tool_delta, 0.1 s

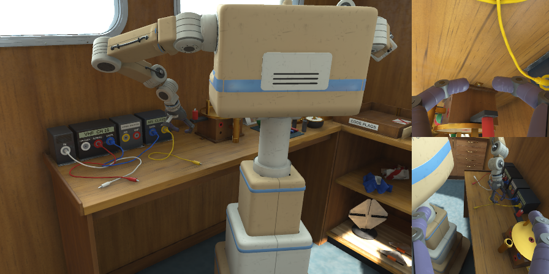R 313 111 1329, -82 44 -36, -44 -11 89, 126, tips 0 -74 146, 0 74 147. L -93 470 1318, 20 87 44, -91 0 42, 27, tips 0 22 130, 0 -21 130. Base. Camera 562, 1 35 94, 100 -2 0

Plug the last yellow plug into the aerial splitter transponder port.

R500500500 L508489497509499517501t500500500i500500500
